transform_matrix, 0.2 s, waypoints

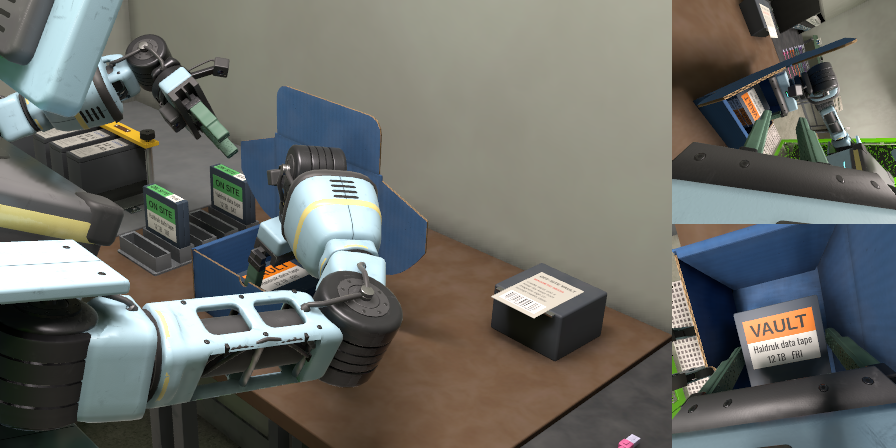R 554 30 61, -1 33 -94, 100 4 1, 110. L 566 185 233, 1 -93 -38, -54 -32 78, 36. Base. Camera -198 -926 733, 60 67 -43, 75 -66 2
right matrix: -0.039 0.999 -0.008 0.554 0.942 0.039 0.333 0.030 0.333 0.005 -0.943 0.061; gripper: 0.110
left matrix: 0.840 -0.542 0.012 0.566 -0.194 -0.321 -0.927 0.185 0.506 0.776 -0.375 0.233; gripper: 0.036
base: 0.000 0.000 0.000

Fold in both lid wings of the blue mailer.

right matrix: -0.039 0.999 -0.009 0.554 0.942 0.039 0.333 0.030 0.333 0.005 -0.943 0.063
left matrix: 0.767 -0.641 -0.027 0.574 -0.314 -0.338 -0.888 0.196 0.560 0.689 -0.460 0.240
